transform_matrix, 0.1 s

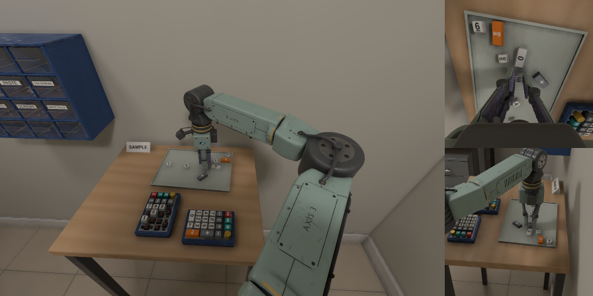R 758 7 35, 0 0 -100, -100 6 0, 15. Base. Camera 242 -8 510, 78 -7 -62, -10 -100 0
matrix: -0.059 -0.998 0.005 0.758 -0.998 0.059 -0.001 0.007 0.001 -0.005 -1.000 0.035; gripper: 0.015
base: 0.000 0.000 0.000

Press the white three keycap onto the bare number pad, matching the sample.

matrix: -0.138 -0.990 0.004 0.747 -0.990 0.138 -0.001 0.013 0.001 -0.005 -1.000 0.057; gripper: 0.011
